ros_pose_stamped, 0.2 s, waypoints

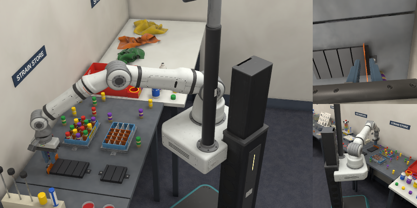R 414 630 57, 0 0 -100, 81 59 1, 20. Base. Camera -846 1051 1190, 63 -52 -57, -66 -75 -4
pose: {position: {x: 0.4143, y: 0.6304, z: 0.0569}, orientation: {x: 0.455, y: 0.890, z: 0.003, w: 0.001}}
gripper: {position: 0.0200}
base: {forward: 0.0000, left: 0.0000, turn_left: 0.000}

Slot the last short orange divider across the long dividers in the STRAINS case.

pose: {position: {x: 0.4142, y: 0.6308, z: 0.0567}, orientation: {x: 0.455, y: 0.891, z: 0.002, w: 0.001}}
